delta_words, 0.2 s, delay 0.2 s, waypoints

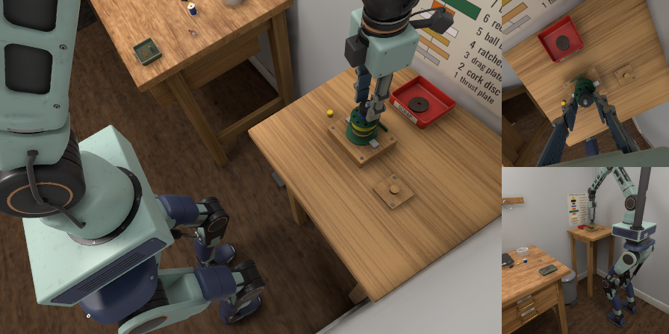R 128 520 391, 0 100 0, 29 0 -96, 39. Base. Camera 1479, -17 87 46, 98 19 0

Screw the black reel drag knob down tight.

R up 1 ccw 52 B500500500
